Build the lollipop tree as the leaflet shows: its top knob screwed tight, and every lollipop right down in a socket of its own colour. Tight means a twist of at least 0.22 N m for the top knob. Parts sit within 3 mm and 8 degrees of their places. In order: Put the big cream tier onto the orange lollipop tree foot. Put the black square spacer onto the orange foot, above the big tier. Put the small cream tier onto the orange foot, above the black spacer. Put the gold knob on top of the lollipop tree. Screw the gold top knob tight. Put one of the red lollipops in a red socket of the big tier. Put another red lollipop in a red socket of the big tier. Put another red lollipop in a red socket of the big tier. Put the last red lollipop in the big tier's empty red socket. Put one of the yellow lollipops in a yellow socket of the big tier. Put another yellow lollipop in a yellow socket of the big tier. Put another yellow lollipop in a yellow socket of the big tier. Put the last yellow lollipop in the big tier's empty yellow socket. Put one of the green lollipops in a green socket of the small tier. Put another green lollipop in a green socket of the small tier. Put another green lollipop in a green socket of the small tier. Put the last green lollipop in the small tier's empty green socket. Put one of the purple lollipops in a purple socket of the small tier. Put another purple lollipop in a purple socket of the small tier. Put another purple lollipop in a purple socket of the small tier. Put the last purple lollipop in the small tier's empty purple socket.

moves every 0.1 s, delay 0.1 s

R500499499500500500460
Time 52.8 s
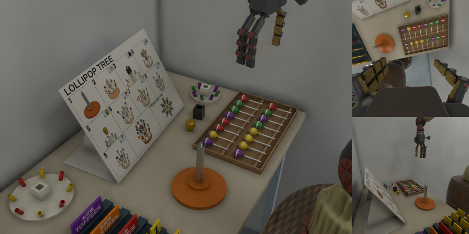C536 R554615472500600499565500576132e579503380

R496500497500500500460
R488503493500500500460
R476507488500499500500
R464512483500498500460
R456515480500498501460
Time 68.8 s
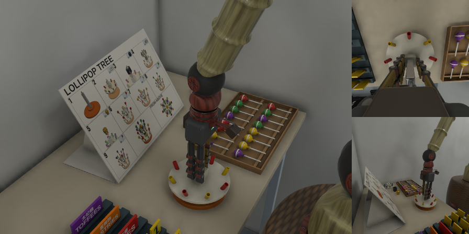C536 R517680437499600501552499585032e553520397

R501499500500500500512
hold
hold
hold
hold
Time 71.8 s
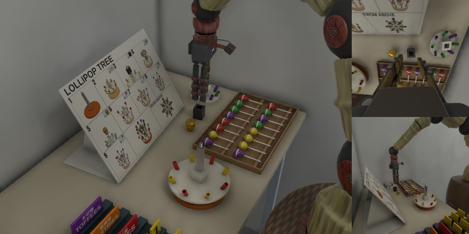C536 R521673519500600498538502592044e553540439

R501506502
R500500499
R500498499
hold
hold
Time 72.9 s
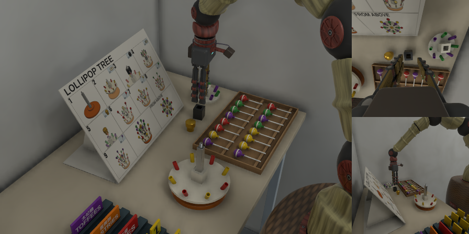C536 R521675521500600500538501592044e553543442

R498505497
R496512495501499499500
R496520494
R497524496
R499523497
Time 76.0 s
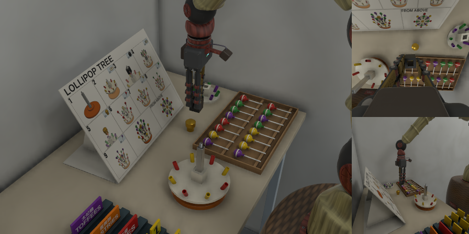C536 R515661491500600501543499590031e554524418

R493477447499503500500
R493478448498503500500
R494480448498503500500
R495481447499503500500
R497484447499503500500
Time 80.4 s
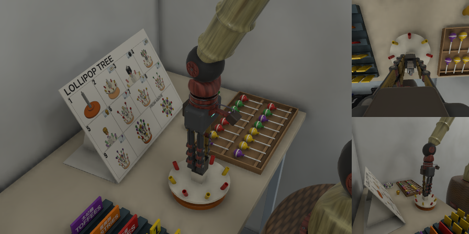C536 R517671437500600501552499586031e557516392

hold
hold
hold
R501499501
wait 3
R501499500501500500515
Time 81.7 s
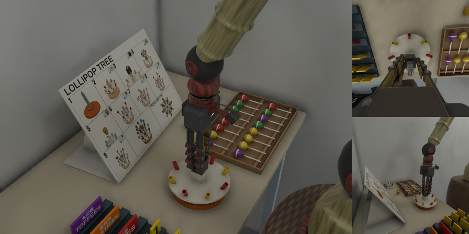C536 R516671437501600500552499585039e557516393

hold
hold
R501494500
R501487500
R501473500
R501459499
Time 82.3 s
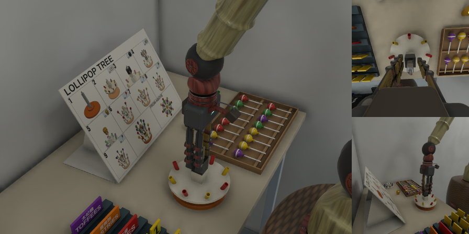C536 R516669437501600500552499586044e558515391

R501452506
R501455516500500500500
R499469532
R498490546
R499508553
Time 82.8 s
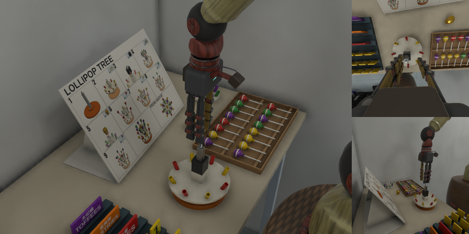C536 R516648444500600501552499586044e566508384

R500518554
R501521551
R501524548
R501526546
R500527545
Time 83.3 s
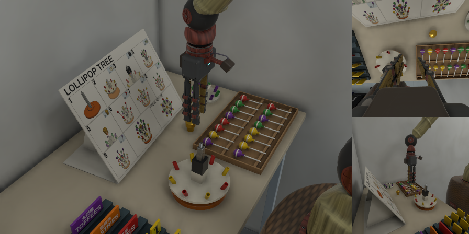C536 R515658471501600499552500586044e557517406

R500522539
R500515528
R500508515
R501502505
hold
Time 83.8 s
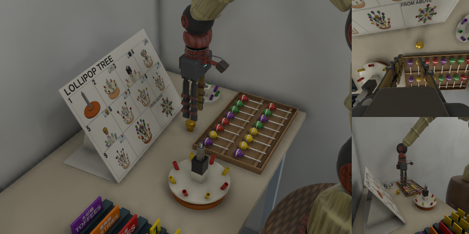C536 R515668489500600500552500586044e552527421

hold
hold
hold
hold
R499498498
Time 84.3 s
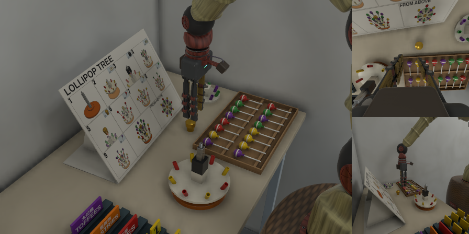C536 R515668489500600500552499585044e552527421

hold
hold
hold
B501496500
B503486500
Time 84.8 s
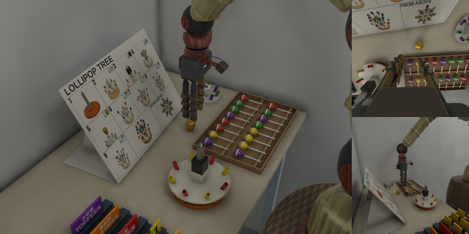C536 R514668489500600501552499586044e552527421

B506471500
B509458500
B512449500
B513444500
B512445500
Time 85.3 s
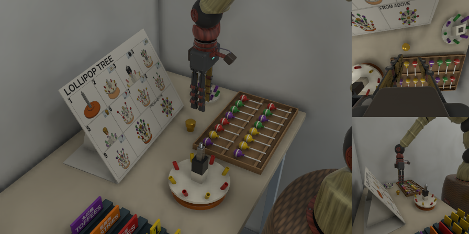C536 R523668504500600501552499585044e560527436

B510452500
B508463499
B505477499
hold
hold
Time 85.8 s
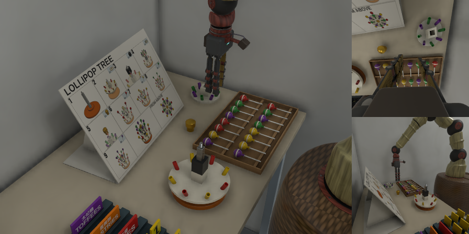C536 R534668525500600500552500585044e571527455

hold
hold
hold
R500500506500499500495
R498499511500497500500
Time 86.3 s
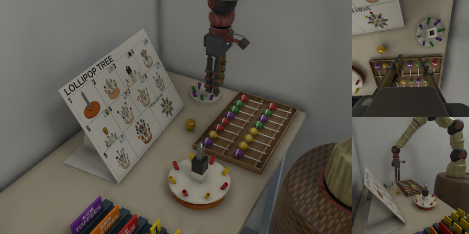C536 R533668524500600500552499585044e571527456

R497500522500495500500
R496502533500494500500
R495503541500493500500
R494503543500492500500
R494504542501492500500
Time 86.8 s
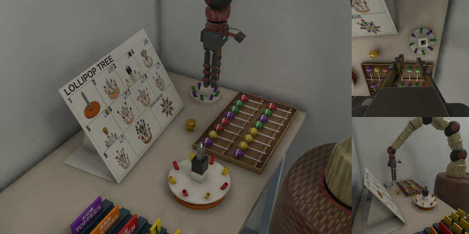C536 R531670538501600500544500590039e568534465

R494506537501492500500
R496510524501494500500
R498512510501497501500
R499508501
R500501498
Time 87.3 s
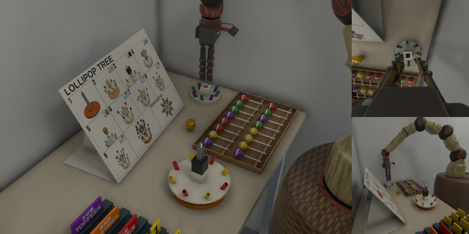C536 R529675555501600499533501594039e565545477

R500498498501500500500
hold
R500499499
hold
R500499498
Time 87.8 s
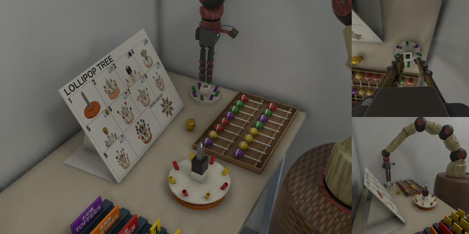C536 R528676555500600500533500594039e565545477

R498503496
R497509494
R497518493
R497523495
R498521497
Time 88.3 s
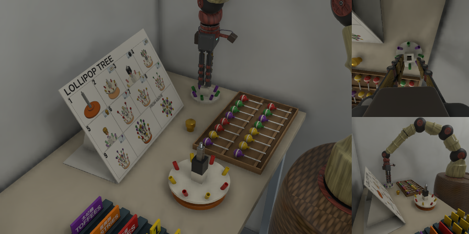C536 R527681553500600500533500594039e564547477

R500515499
R501506499
R501501498
hold
hold
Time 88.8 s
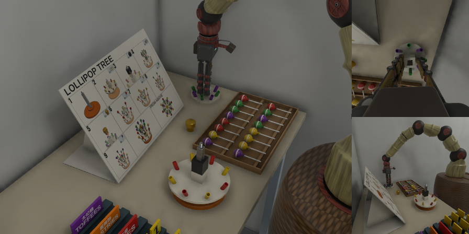C536 R527688553500600500533500594039e563551479

R500498498501500500488
hold
hold
hold
hold
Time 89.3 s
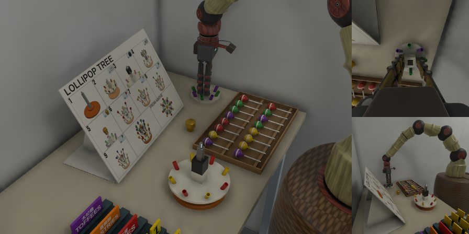C536 R527688553500600500533499594039e563551479

hold
hold
R500498499500500500492
R500497499
R500491499
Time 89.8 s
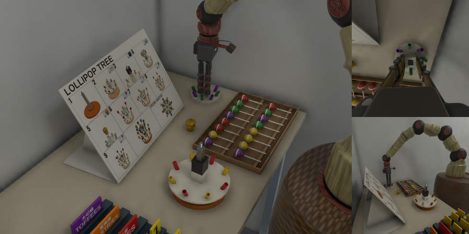C536 R527688553500600500533499594032e563551479

R500482497500500500504
R499473491500501500500
R498469483
R496469468500502500500
R494472455499503500500
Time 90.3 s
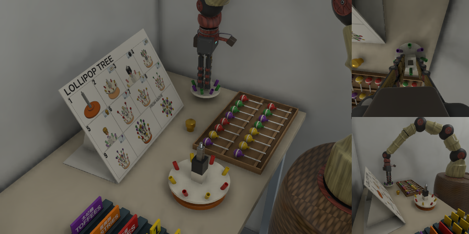C536 R527679549500600501534499594031e564544474

R494475447499503500500
R494477446499503500500
R494478446499503500500
R494479446499503500500
R494480445499503500500
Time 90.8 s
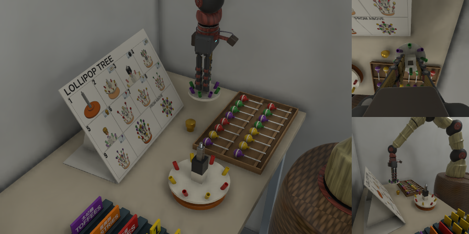C536 R524667524500600501539499592031e567528455

R494480445499504500500
R494479446
R494479446498503500500
R495480446498503500500
R495480445499503500500
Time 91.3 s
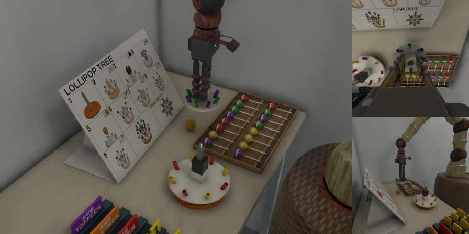C536 R520657495500600501544499590031e571516435

R495480445499503500500
R495480446498503500500
R496481447498503500500
R496483451499503500500
R497486462499502500500
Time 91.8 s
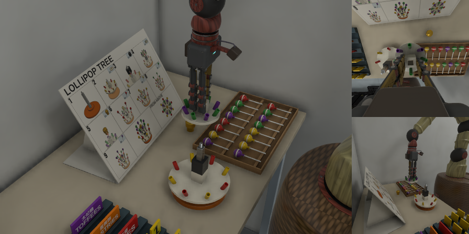C536 R518647466500600501549499587031e580509416

R498490475498502500500
R500494488
R500497497
hold
hold
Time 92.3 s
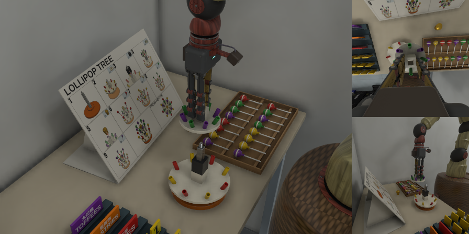C536 R516643454500600500552500586031e584507411

hold
hold
R502498501
R503498501
hold
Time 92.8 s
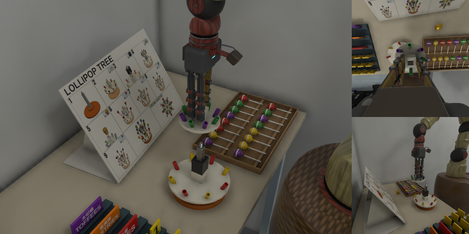C536 R516643454500600500552500586031e584507411

hold
hold
hold
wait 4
R502498492
R501499482
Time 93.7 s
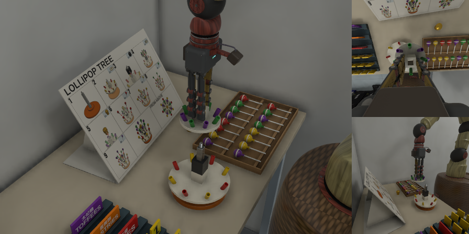C536 R517643455500600500552500586031e585507411

R501499467
R501501459500499501500
R502506467
R502511481
R501513493
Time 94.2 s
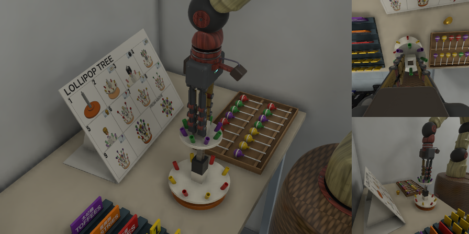C536 R517644439500600502551499586031e589506405

R501513499
R502510500
R502508499
R502504499
hold
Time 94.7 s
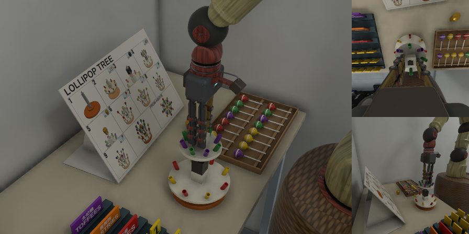C536 R517651437500600500551500586031e585507407

hold
hold
hold
R502504500
R502510500
R501514500
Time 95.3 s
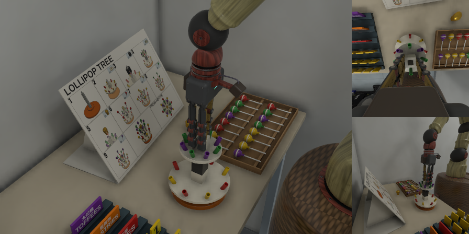C536 R517654437500600500551500586031e584508407

R501514501
R502512500
R501507500
R501502500
R502499500
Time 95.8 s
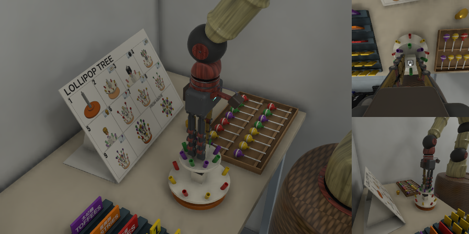C536 R517660437500600500551500586031e579510410

hold
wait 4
R501499501
hold
hold
R501499500501500500515
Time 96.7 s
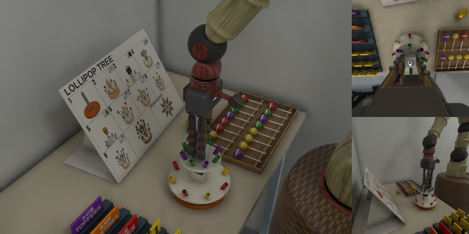C536 R517660437500600500551500586031e578510410

R501499500500500500508
hold
hold
hold
R502499500
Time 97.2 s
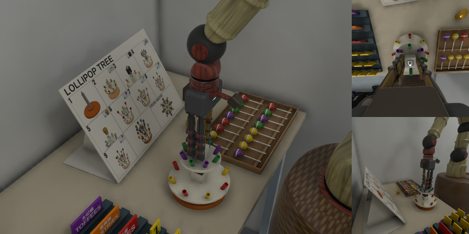C536 R517660437500600500551500586039e578510410

R502498500
R502491500
R501482501
R501470506500498500500
R501464513500496500500
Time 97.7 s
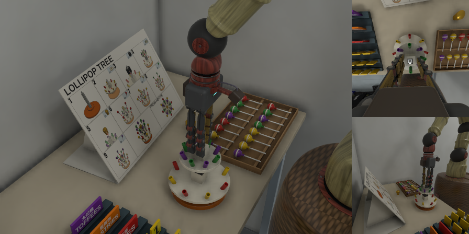C536 R517656438500600500551500586040e581509409

R500472529500493500500
R499487544500492500500
R498503551500492499500
R498513551501491499500
R500519549501491500500
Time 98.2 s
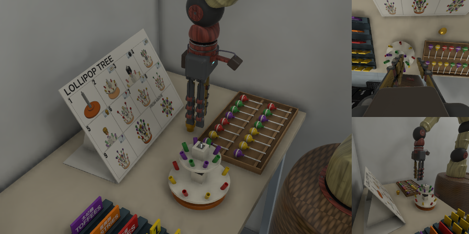C536 R515648457500600499539501592040e582508412

R501521548501491500500
R501522547502491500500
R499524547502491500500
R499525546501491500500
R499526546501492500500
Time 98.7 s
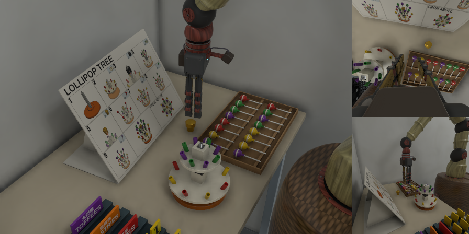C536 R514660482500600499524501597040e569515429

R499526545502492500500
R499525541502492500500
R500522528501494501500
R500519515501496501500
R501511505
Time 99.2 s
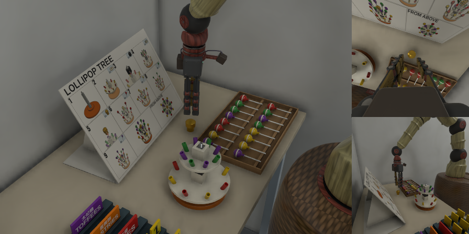C536 R513673501500600499511501599040e561526446

hold
R501499500
hold
hold
hold
